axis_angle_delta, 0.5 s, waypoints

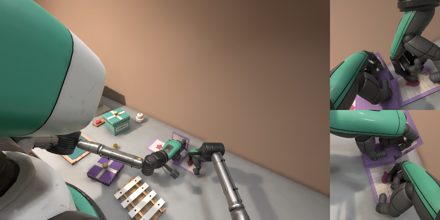R 543 -95 1, -11 -8 -99, 73 67 -14, 17, tips 17 25 106, 17 70 108, 6 44 74, -10 41 66, -21 39 60. L 571 -20 33, 62 -19 -76, -77 0 -63, 11, tips 18 -35 103, 15 -77 111, 6 -43 72, -10 -40 64, -22 -39 58. Base. Camera 53 -205 628, 73 42 -54, 53 -85 6

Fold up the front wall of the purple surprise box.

right position: 0.0 0.0 -1.0; rotation: -0.62 0.78 0.01 1.5; gripper: 2.4; thumb: 0.0 0.0 0.1; index: -0.2 1.3 0.4; middle: 0.0 0.0 0.1; ring: 0.0 0.0 0.0; little: 0.1 0.0 0.0
left position: 0.3 0.0 -0.5; rotation: -0.14 -0.99 0.02 0.9; gripper: 2.6; thumb: -0.2 2.1 0.6; index: 0.2 0.7 -0.4; middle: 0.0 0.0 0.2; ring: 0.0 0.0 0.1; little: 0.0 0.0 0.1
base: 0.0 0.0 0.0
